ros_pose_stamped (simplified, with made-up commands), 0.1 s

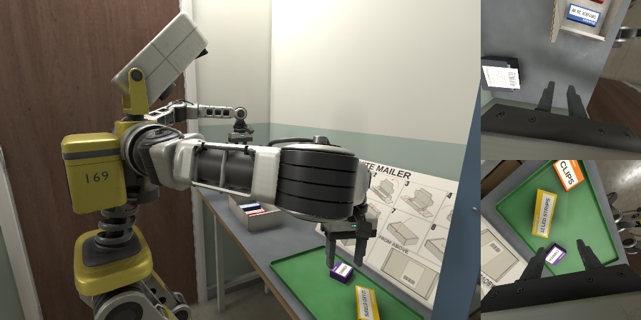R 397 -405 88, -1 1 -100, -88 47 1, 60. L 554 269 212, 1 0 -100, -98 21 -1, 25. Base. Camera -81 -677 455, 54 81 -23, 83 -56 -1
right_pose: {position: {x: 0.3968, y: -0.4050, z: 0.0884}, orientation: {x: 0.514, y: -0.858, z: -0.004, w: 0.002}}
right_gripper: {position: 0.0601}
left_pose: {position: {x: 0.5543, y: 0.2691, z: 0.2116}, orientation: {x: -0.629, y: 0.778, z: -0.002, w: 0.003}}
left_gripper: {position: 0.0252}
base: {forward: 0.0000, left: 0.0000, turn_left: 0.000}

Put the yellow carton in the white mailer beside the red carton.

right_pose: {position: {x: 0.3945, y: -0.4460, z: 0.0854}, orientation: {x: 0.386, y: -0.922, z: 0.000, w: -0.001}}
right_gripper: {position: 0.0651}
left_pose: {position: {x: 0.5541, y: 0.2692, z: 0.2116}, orientation: {x: -0.629, y: 0.778, z: -0.002, w: 0.003}}
base: {forward: 0.0000, left: -0.0001, turn_left: 0.000}
